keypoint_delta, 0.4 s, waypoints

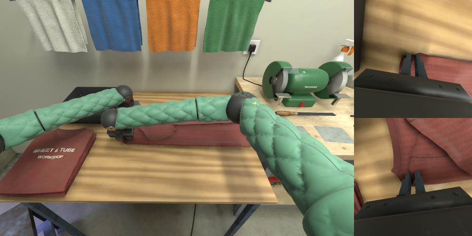R -257 634 556, 1 94 34, 100 -1 0, 11. L -261 634 743, -1 94 35, 100 0 1, 11. Base. Head 0 41. Camera 1432, 0 66 75, 100 0 0

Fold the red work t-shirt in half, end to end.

R506504500504499501493499501 L504504500494500500508500500 B500500500 E501500
